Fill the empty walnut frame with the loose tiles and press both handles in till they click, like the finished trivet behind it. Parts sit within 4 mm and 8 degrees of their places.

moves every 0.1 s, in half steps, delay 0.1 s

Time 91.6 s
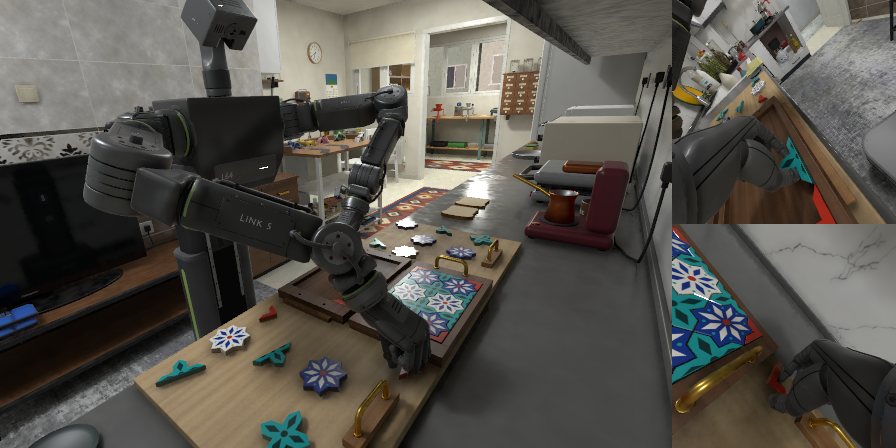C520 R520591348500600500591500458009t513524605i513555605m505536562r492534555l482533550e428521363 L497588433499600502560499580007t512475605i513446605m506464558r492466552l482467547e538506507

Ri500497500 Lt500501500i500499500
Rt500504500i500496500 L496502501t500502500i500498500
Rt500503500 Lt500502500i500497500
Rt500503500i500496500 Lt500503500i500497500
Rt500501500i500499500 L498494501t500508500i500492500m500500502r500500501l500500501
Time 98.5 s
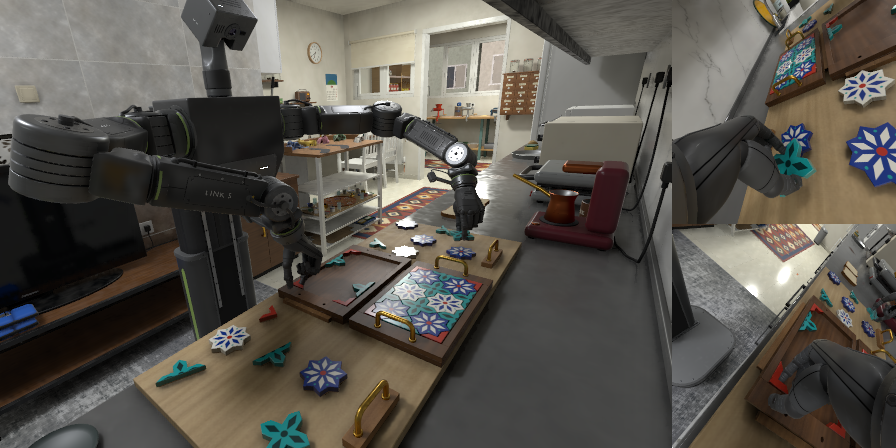C520 R475587405481596481562526574009t512524604i512556606m506536562r492534555l483533550e411514357 L574584453500600501505499600018t512482605i512440605m506464558r491465551l482466547e537515533

R504478501 L360488442501490502500e500464492
R502468499 L362490441501490502500e503474479
R496474493501506498500 L362494441499490502500e505480464
R487484481504514493500 L362498441498490501500e506482453
R473496460511528487500 L360502442498490501500
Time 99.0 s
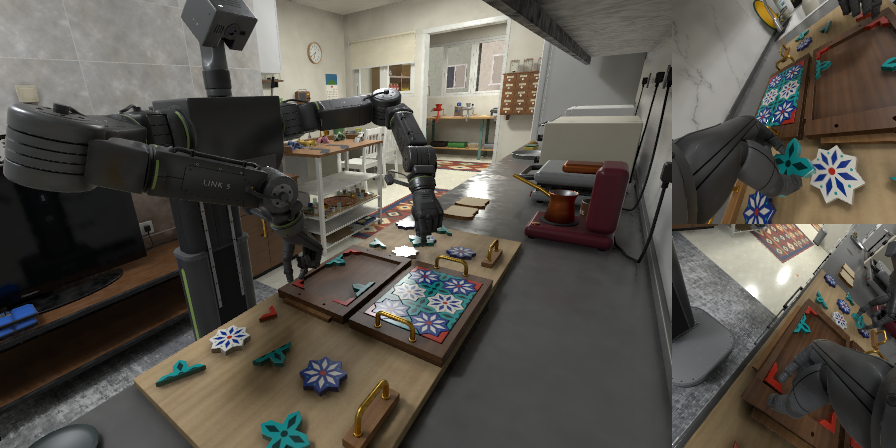C520 R475583404481597482563526574009t512524604i513554605m506536562r492534555l483533550e411510357 L545581440500600501498499600018t512482605i512440605m506464558r491465551l482466547e537507530

R460506442515540479500 L362504441498488501500
R452514430518548475500 L371508443498488501500
R450518428516550473500 L383510450498490501500
R460520442513540478500 L409514462498492501500
R471518462508528483500 L435514474
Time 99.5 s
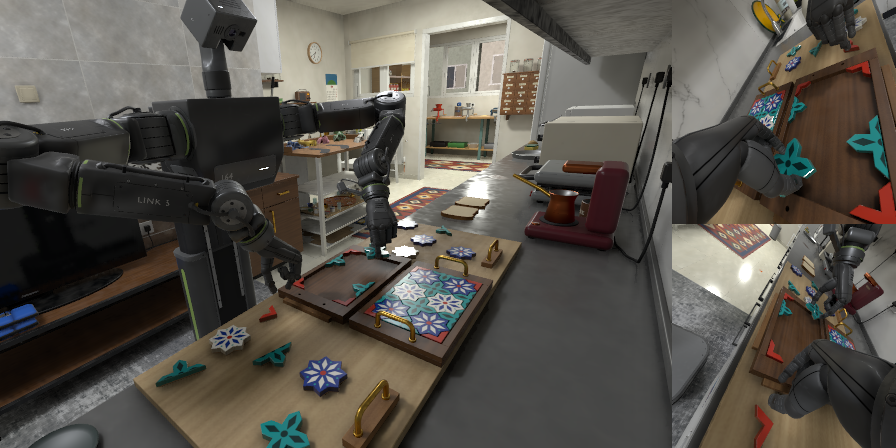C520 R468583393493600496584508554009t512524604i513554605m506536562r492534555l483533550e387515357 L516582428501600500490500599018t512482605i512440605m506464558r491465551l482466547e539510516

R487514481504516491500 L463512487
hold
hold
hold
hold
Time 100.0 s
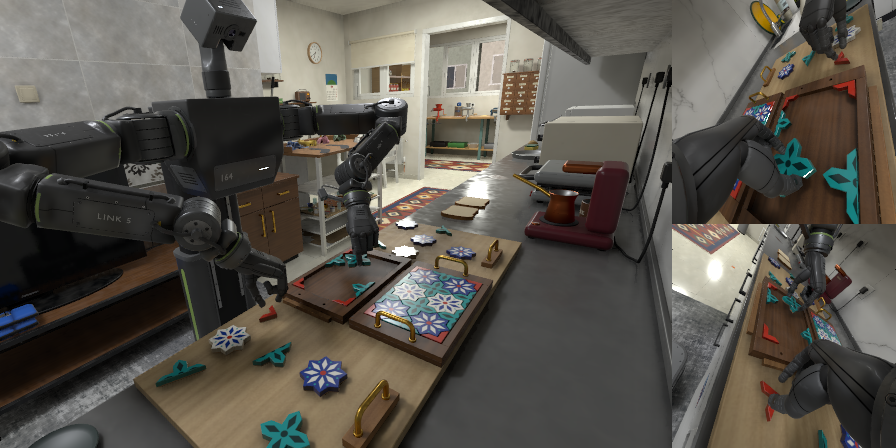C520 R465586388500600500590500543009t512524604i513554605m506536562r492534555l483533550e377517359 L508584424500600500488500599018t512482605i512440605m506464558r491465551l482466547e539514510

hold
hold
R499500504
L501502504
hold
Lt499495499i502506499
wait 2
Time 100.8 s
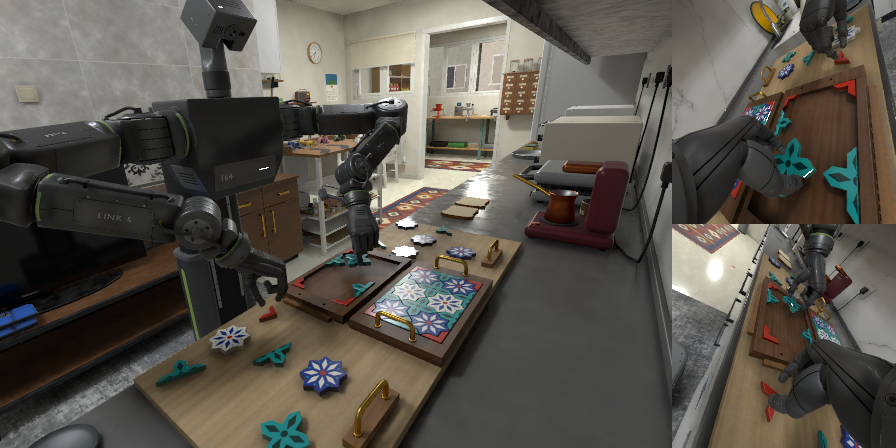C520 R464586388500600500590500543009t512524604i513554605m506536562r492534555l483533550e377517359 L508584425500600500488500599018t512482605i512440605m506464558r491465551l482466547e539514510

R501508504 L498506501
R501516504 L498514501501500502500
R499522504 L498520501
R499524502 L501522502
R499522502 L499518502
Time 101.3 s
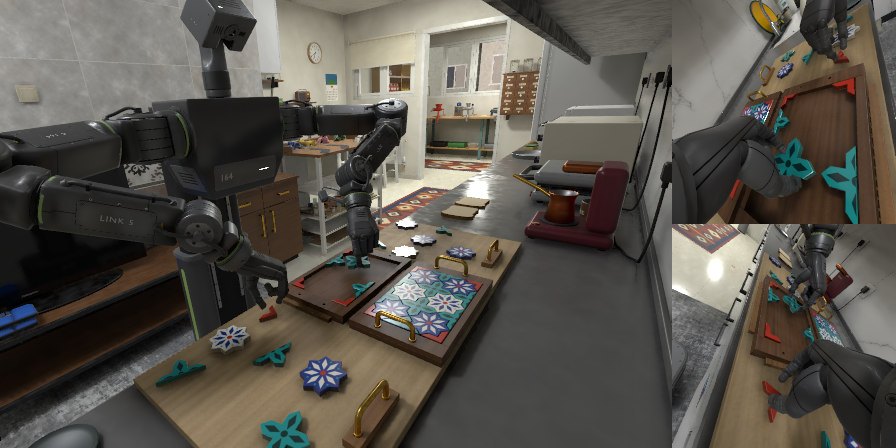C520 R465588388500600500590500543009t512524604i513554605m506536562r492534555l483533550e378518359 L508585424499600500488500599018t511482605i513440605m506464558r491465551l482466547e539515510

R499518502 L499514502e498500494
L499510502t502495499i500505499e501492496
Re504496499 Le499492498
hold
hold
